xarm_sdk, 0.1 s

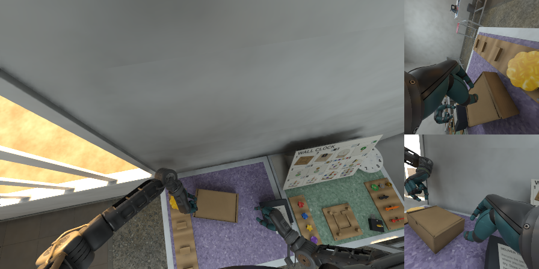R 108 -252 118, 34 54 -77, 91 0 41, 20, tips 15 22 124, 15 71 125, 6 44 74, -10 40 66. L 212 24 121, -9 -60 -79, 99 -15 0, 9, tips 15 -30 123, 16 -64 125, 6 -43 74, -10 -40 66. Base. Head -11 69. Camera 215 -11 989, 36 -7 -93, -20 -98 0
right.set_servo_cartesian([107.7, -252.4, 118.3, 152.2, -29.5, 104.6])
right.set_gripper_position(179)
right.move_thumb(15.3, 22.1, 124.3)
right.move_index(15.5, 71.1, 125.2)
right.move_middle(6.0, 43.6, 74.3)
right.move_ring(-10.0, 40.4, 65.6)
left.set_servo_cartesian([211.9, 24.3, 121.3, 179.7, 37.4, 81.2])
left.set_gripper_position(76)
left.move_thumb(15.1, -29.8, 123.5)
left.move_index(15.7, -63.5, 124.6)
left.move_middle(6.3, -43.3, 73.7)
left.move_ring(-9.8, -40.2, 65.6)
base.move(0.0, 0.0, 0.0)
head.move(-11.4, 68.8)

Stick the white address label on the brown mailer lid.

right.set_servo_cartesian([56.8, -289.3, 127.2, 144.8, -18.9, 100.1])
right.set_gripper_position(178)
right.move_thumb(15.4, 22.1, 124.3)
right.move_index(15.3, 71.2, 125.1)
right.move_middle(6.5, 43.6, 74.7)
right.move_ring(-10.0, 40.4, 65.7)
left.set_servo_cartesian([211.9, 24.3, 121.3, 179.7, 37.3, 81.2])
left.set_gripper_position(0)
left.move_thumb(16.1, -39.8, 120.5)
left.move_index(16.7, -53.6, 121.6)
left.move_middle(6.3, -43.3, 70.7)
left.move_ring(-9.8, -40.2, 62.6)
base.move(0.0, -0.1, 0.0)
